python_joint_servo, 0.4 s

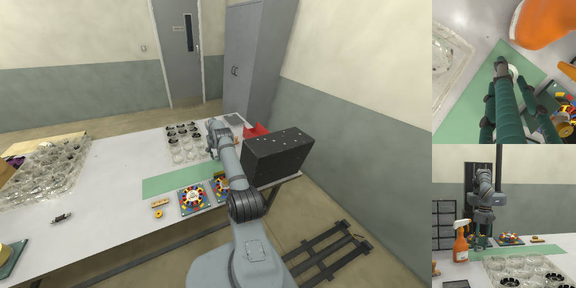R joints 15 -7 69 46 -28 73 -15, 723 -151 61, 3 -13 -99, -17 -98 12, 48. Torso joints 759. Base. Camera 20 137 821, 71 -28 -64, -37 -93 0
arm.servo_j([0.267, -0.126, 1.213, 0.798, -0.496, 1.278, -0.261])
arm.gripper.move(0.048)
torso.move(0.759)
base.move(0.000, 0.000, 0.000)

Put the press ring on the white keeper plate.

arm.servo_j([0.339, -0.335, 0.911, 1.285, -0.454, 1.083, -0.027])
arm.gripper.move(0.039)
